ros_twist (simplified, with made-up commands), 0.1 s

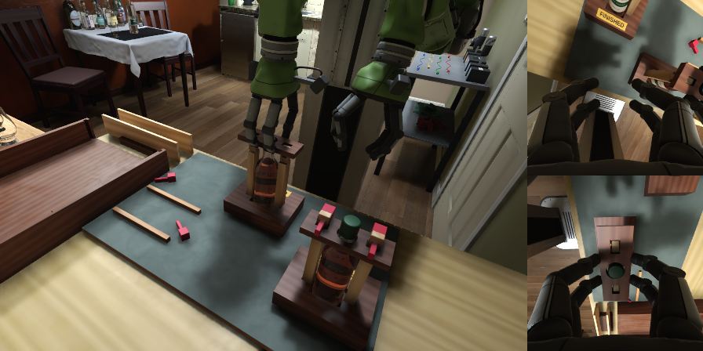R 420 -16 1022, 0 -1 -100, 100 1 0, 39, tips 19 -27 146, 18 28 146, -18 28 146, -18 -27 146. L 355 136 1025, 25 -6 -97, 34 -93 15, 45, tips 18 30 146, 18 -31 146, -18 -31 146, -18 31 146. Base. Camera 853 196 1281, -72 -37 -59, -49 87 6

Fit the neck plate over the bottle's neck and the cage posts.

right_twist: {linear: {x: 0.001, y: -0.002, z: -0.064}, angular: {x: 0.00, y: 0.00, z: 0.00}}
right_gripper: {position: 0.024}
right_thumb: {thumb_x: 0.000, thumb_y: 0.000, thumb_z: 0.000}
right_index: {index_x: 0.000, index_y: 0.000, index_z: 0.000}
right_middle: {middle_x: 0.000, middle_y: 0.000, middle_z: 0.000}
right_ring: {ring_x: 0.000, ring_y: 0.000, ring_z: 0.000}
left_twist: {linear: {x: 0.000, y: 0.000, z: 0.000}, angular: {x: 0.00, y: 0.00, z: 0.00}}
left_gripper: {position: 0.046}
left_thumb: {thumb_x: 0.000, thumb_y: 0.000, thumb_z: 0.000}
left_index: {index_x: 0.000, index_y: 0.000, index_z: 0.000}
left_middle: {middle_x: 0.000, middle_y: 0.000, middle_z: 0.000}
left_ring: {ring_x: 0.000, ring_y: 0.000, ring_z: 0.000}
cmd_vel: {linear: {x: 0.000, y: 0.000}, angular: {z: 0.00}}
